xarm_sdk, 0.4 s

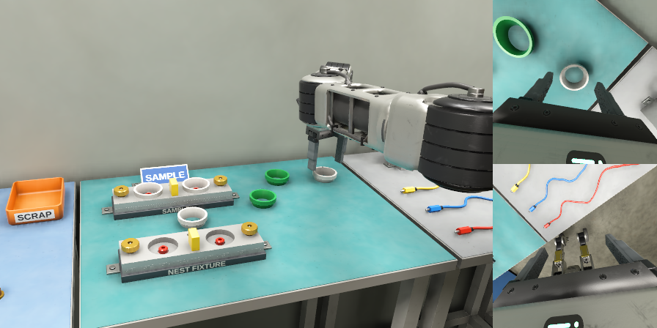R 388 -110 279, 0 0 -100, 0 -100 0, 110. L 602 290 47, 0 0 -100, 62 -79 0, 80. Base. Camera -422 438 491, 91 4 -41, 6 -100 4
right.set_servo_cartesian([388.2, -110.0, 278.9, -180.0, 0.0, 0.0])
right.set_gripper_position(850)
left.set_servo_cartesian([601.6, 289.6, 46.9, -179.9, 0.0, 38.1])
left.set_gripper_position(615)
base.move(0.0, 0.0, 0.0)

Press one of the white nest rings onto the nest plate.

left.set_servo_cartesian([600.3, 290.3, 32.0, -179.9, 0.0, 38.2])
base.move(-0.1, 0.0, 0.0)
